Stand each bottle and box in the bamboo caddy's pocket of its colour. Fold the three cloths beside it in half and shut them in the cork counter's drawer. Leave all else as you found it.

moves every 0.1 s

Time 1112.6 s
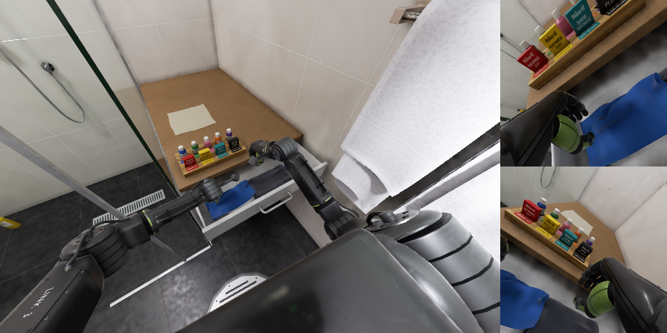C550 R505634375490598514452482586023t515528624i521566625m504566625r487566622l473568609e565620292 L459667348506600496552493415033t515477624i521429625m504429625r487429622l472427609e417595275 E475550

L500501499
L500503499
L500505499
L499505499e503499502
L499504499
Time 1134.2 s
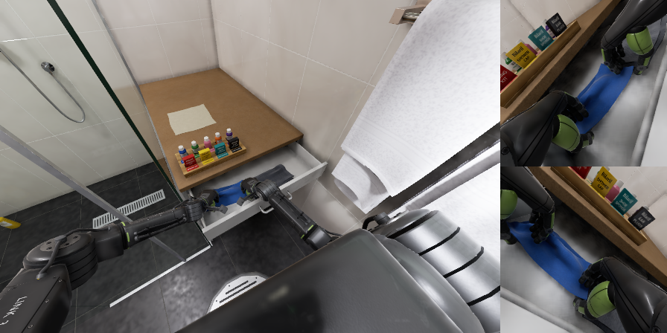C550 R495678358495600505451493587029t515525624i521569625m504568625r487569622l473571609e558627276 L459678344507600507492507401028t515475624i521432625m504432625r488431621l473429609e406592270 E475550

hold
hold
hold
L500498500
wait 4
R500500499 L500500499
R500501499
L500500499
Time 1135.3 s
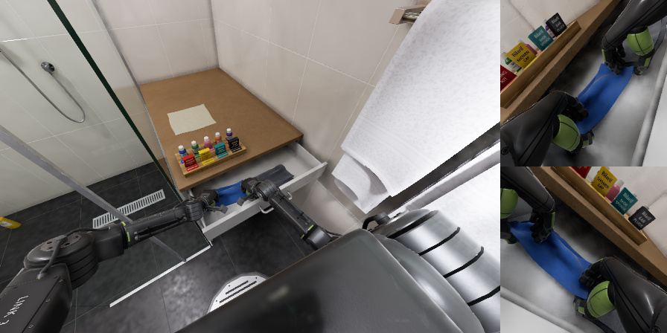C550 R495679358495600505451493587029t515525624i521569625m504568625r487569622l473571609e558627276 L459678344507600507492507401028t515475624i521432625m504432625r488431621l473429609e406592270 E475550

R499500499 L500500499
R499501499 L500501499
L500501499
R500500499
R500501500 L500500499
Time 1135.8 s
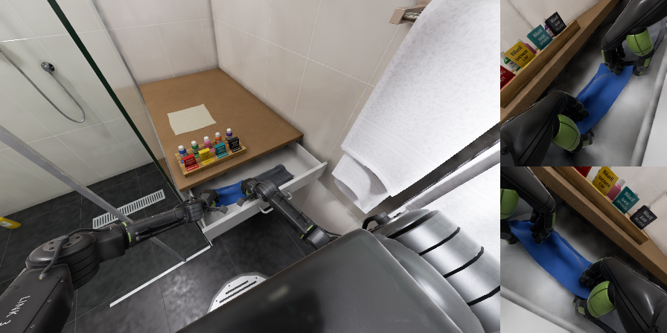C550 R495679358495600505451493587029t515525624i521569625m504568625r487569622l473571609e558627276 L459679344507600507492507401028t515475624i521432625m504432625r488431621l473429609e406593270 E475550

L500501499
R500500499
hold
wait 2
Rt500505500i500496500m500495500r500495500l500495500 Lt500496500i500504500m500505500r500505500l500505500
hold
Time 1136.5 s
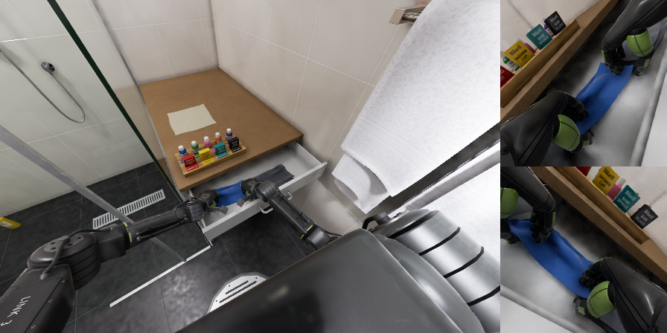C550 R495680358495600505451493587027t515526624i521568625m504567625r487568622l473570609e558627276 L459679344507600507492507401026t515474624i521433625m504433625r488432621l472430609e407593270 E475550

Ri500496500m500495500r500495500l500495500 Lt500496500i500504500m500505500r500505500l500505500
Rt500504500i500496500m500495500r500495500l500495500 Lt500496500i500504500m500505500r500505500l500505500
Ri500496500m500495500r500495500l500495500 Li500504500m500505500r500505500l500505500
Rt500503500i500496500m500495500r500495500l500495500 Lt500496500i500504500m500505500r500505500l500505500
Rt500504500i500495500m500495500r500495500l500495500 Lt500496500i500505500m500506500r500505500l500505500
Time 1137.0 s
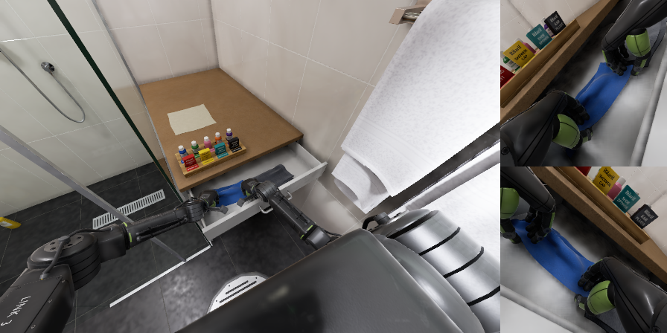C550 R495680358495600505451493587013t515532624i521561625m504559625r487559622l473561609e558627276 L459679344507600507492507401012t515468624i521439625m504442626r488441622l472439609e407593270 E475550

R499500499t500504500i500495500m500495500r500495500l500495500 Lt500496500i500505500m500506500r500505500l500505500
Rt500504500i500495500m500495500r500494500l500495500 Lt500496500i500505500m500506500r500505500l500505500
R500501499t500504500i500495500m500494500r500494500l500495500 Lt500496500i500505500m500506500r500505500l500505500
Rt500504500i500495500m500494500r500494500l500495500 Lt500496500i500505500m500506499r500505500l500505500
R500501499t500505500i500495500m500494500r500495500l500495500 L500500499t500496500i500505499r500505500l501506500
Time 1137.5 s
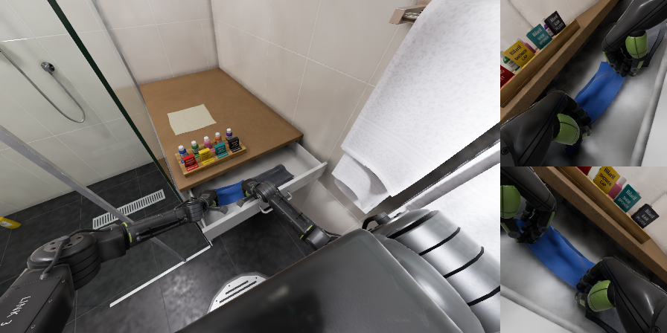C550 R495681358495600505451493587001t515536625i521554626m504552626r487551622l473553609e558627276 L459679344507600507492507401000t515462624i521447626m504451626r488449622l472447609e407593270 E475550

Rt500506500i500494499m500495499l500496500 L500501499t500495500i500506499r500504500
Rt499504499m500497499 Lt500494500m500502500
Rt500517494i499491497m501493497 L500500500t500493500
Rt502530487i498486494m501490495 L500501500
Rt505535482i498482491m501490494 Lt501484494i499508497m500506497
